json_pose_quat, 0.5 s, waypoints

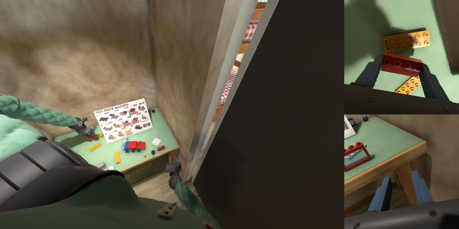R 504 209 -7, 82 47 -33, 48 -88 -5, 35. L 350 919 70, 14 5 -99, 30 -95 -1, 63. Base. Head 25 45. Camera 129 43 912, 64 30 -71, 42 -91 0
{"right": {"position": [0.504, 0.209, -0.007], "rotation": [0.163, -0.793, -0.186, -0.556], "gripper": 0.035}, "left": {"position": [0.350, 0.919, 0.070], "rotation": [0.016, -0.985, -0.154, -0.072], "gripper": 0.063}, "base": [0.000, 0.000, 0.000], "head": [0.437, 0.786]}

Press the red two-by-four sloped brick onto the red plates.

{"right": {"position": [0.504, 0.210, -0.007], "rotation": [0.163, -0.794, -0.186, -0.556]}, "left": {"position": [0.231, 0.778, 0.102], "rotation": [0.046, -0.931, -0.360, -0.025], "gripper": 0.053}, "head": [0.434, 0.785]}
